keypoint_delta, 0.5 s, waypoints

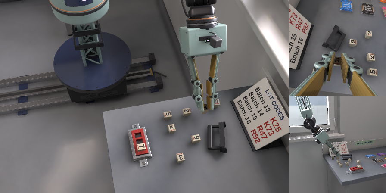R 198 766 489, 11 80 -59, -98 -1 -20, 19. Camera 836, 1 83 56, 100 -1 0

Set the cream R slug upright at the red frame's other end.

R431476478537489509554488492
